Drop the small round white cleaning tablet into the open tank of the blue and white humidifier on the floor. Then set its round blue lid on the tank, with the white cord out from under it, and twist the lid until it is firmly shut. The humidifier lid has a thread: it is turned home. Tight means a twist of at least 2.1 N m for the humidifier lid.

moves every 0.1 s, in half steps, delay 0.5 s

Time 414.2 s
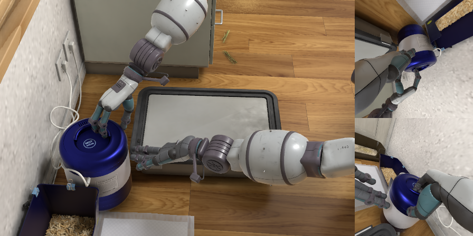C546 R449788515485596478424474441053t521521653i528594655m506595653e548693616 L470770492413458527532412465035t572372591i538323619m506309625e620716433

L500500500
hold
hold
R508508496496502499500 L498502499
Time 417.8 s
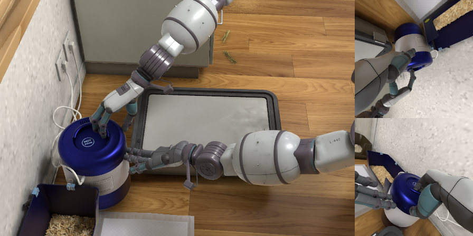C546 R451788513482597481413475457053t515526652i526598655m504601653e557707615 L465771488414455523534415461035t572372591i529324621m500308623e617716440

R529530485498492489500 L481478563505496527500i488500502m512517516
R524530487499494491500 L486478567502496524500i489502504m510517516
R519526490499496491500 L489478564499498519500m505517516
R514522490498498493500 L492484546498498516500m489514514
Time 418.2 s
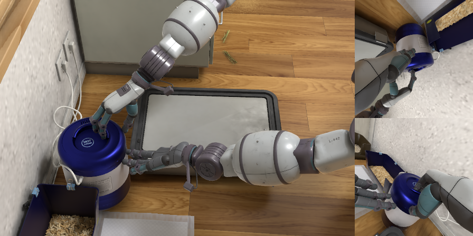C546 R451788513482597481412475459053t516527652i526599655m504601653e558708615 L465772489413456523533415459034t572372591i548325620m508309624e616716441

R507518492498500495500 L496492511496496511500m482510510
R504514495499500496500 L502494513498500506500m482506505
R501510498 L507500505499500504500m482495493
R501508498 L514502492m495489489
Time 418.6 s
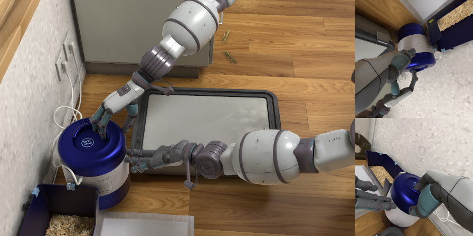C546 R451788513481596482413475459053t517526653i527598655m504601652e558709615 L466771495413458526530414459034t572372591i539322619m521313628e617716440

R503508499 L515500488m505491491
R503508499497500497500t506542487m500484498 L511496487m511495496
L508498496500500500500
hold
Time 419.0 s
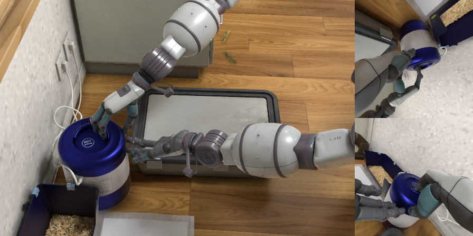C546 R451788512480596482412475460053t518524653i528596655m506598653e559710614 L466769498413459528529412462029t572372591i538323619m503322637e617716440

L500500500m501500500
Lm501500500
hold
R502508501 L505500498
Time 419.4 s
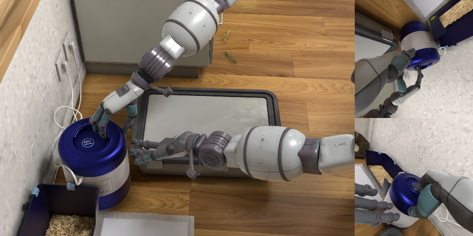C546 R451788512481597483412475459053t518523653i528595655m506597653e558709614 L469769497414458528530412462035t572372591i538323619m502311626e620719437

R497506503497496497500 L515496493
R491506507499494497500 L527488484
R483506511499492497500 L539474476
R478506513497488497500t504542488i501470492 L549458471
R477506517497486497500 L556446469
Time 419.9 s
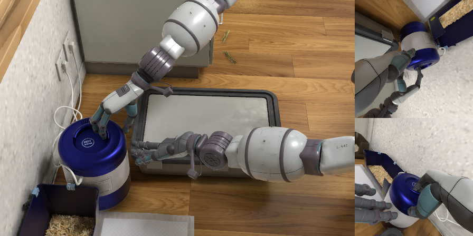C546 R451788512481597483412475459053t518523653i528595655m506597653e558709614 L469768496413458528530412463035t572372591i538323619m506310626e621719435

R477506517496488499500 L559436466
R477506517498488499500 L560430464
R480506514499490497500 L554434469
R483506513499492497500 L545446476
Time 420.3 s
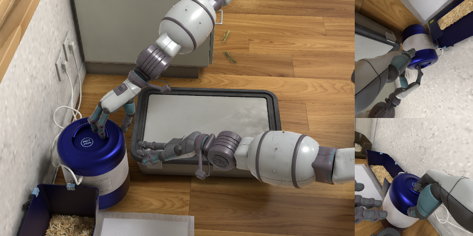C546 R448788514483597482415476454053t520521653i528593655m507595652e554704614 L477763491413459528530412463035t572372591i538323619m506310626e633726427

R492506504t504544487m499487499 L534460483e535508474
R501506498496504499500 L521474489e520500480
R504506495496506499500t504543487 L510486495e510498489
R503506497 Le503500497
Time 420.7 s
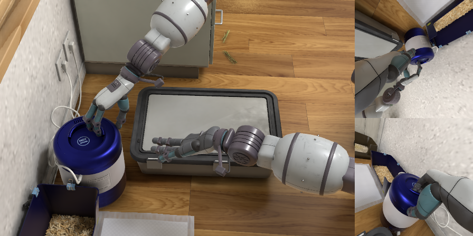C546 R444788517484597481419476447053t520521653i529593655m507595653e550698614 L488751484413459528529412463035t572372591i538323619m506310626e647734421

hold
Rt506544486i500472492m499486498
hold
hold
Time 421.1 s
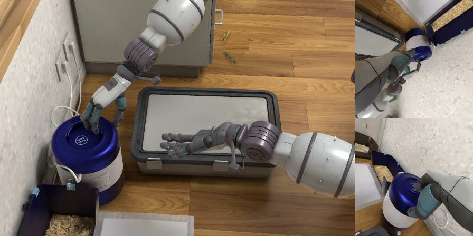C546 R443788518484597480419475447053t518521653i529593655m507596653e548695614 L494743481413459528530412463035t572372591i538323619m506310626e655737417

R500502500500500500500
hold
hold
hold
R500500500500500500500
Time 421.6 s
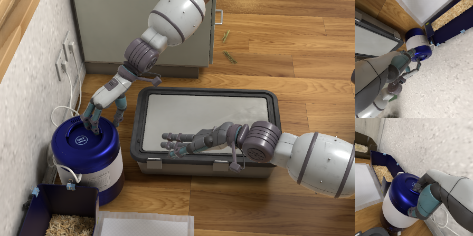C546 R443788518484597480419475447053t518521653i528592655m507595653e549696614 L494742481413458528530412463035t572372591i538323619m506310626e656737417

hold
hold
hold
Rt506542489i501473493m500487498
Rt502521496i501487497m500494499
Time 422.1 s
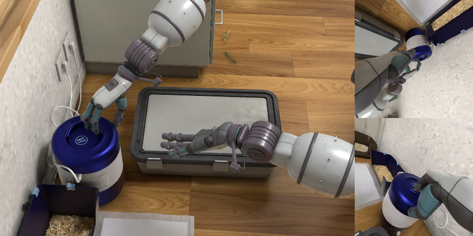C546 R443788518483597481419475447053t518521653i528593655m507596653e549697614 L494743481414458528530412463035t572372591i538323619m506310626e656737417

Rt499500500i499500500m500499500
Rt500499500i499501500m499501500
hold
Rt500500499i500501500m500501500
Rt500499500m500502501
Rt501496500i501505500m500506501
Rt502492500i501509499m500512501
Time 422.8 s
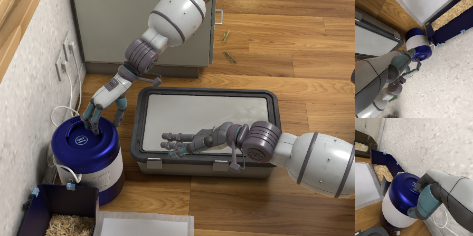C546 R443788518483597481419476447057t518519653i528595655m507596653e549697614 L494743481413458528530412463035t572372591i538323619m506310626e656737417

Rt503492500i501511499m499516500
Rt502495500i501506499m499508500
Rm499501500
Rt501500501i501499501m500496501
R501496498498500499500i500499501
R501488498497502497500i500499500m500497500
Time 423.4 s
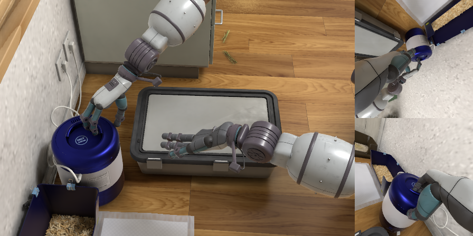C546 R443788518483597481419475447067t519515653i529600655m507603654e549697614 L494743481413458528530412463035t572372591i538323619m506310626e656737417

R503478499497504497500t500501500m500497500
R503472499499504497500
R506464494500508500500
R508452490500516500500
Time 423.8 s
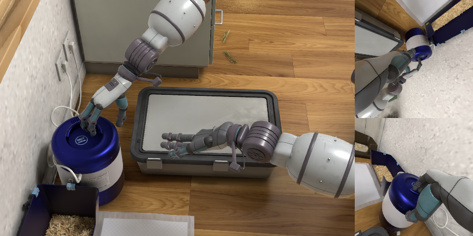C546 R443788518483597481419475447078t521510653i530606654m506610654e549697614 L494743481413458528530412463035t572372591i538323619m506310626e656737417

R518446485500522500500
R524442481500526500500
R535442474500528500500
R543438471500532500500
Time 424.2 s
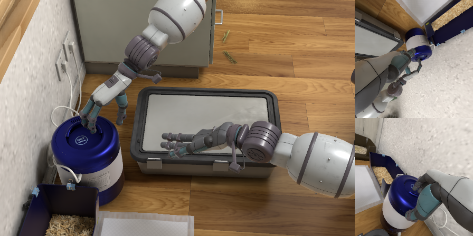C546 R443784517484597479418476449074t521511653i530605654m506606655e549695616 L494743481414458528530412463035t572372591i538323619m506310626e656737417

R543438471502532501500e509522493 L501500498
R540442472502528501500
R532456477503520499500
R523470485501514498500
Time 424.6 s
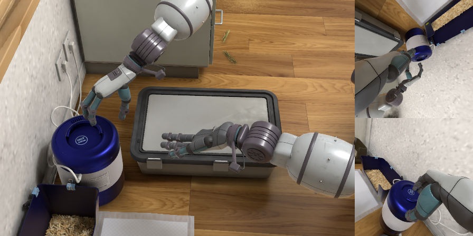C546 R447773514482597482411476461074t521511653i530605654m506606655e553699618 L494743481414458528530412463035t572372591i538323619m506310626e656737417

R512484490500508500500 L499500502
R506494496500504500500
hold
R500500500
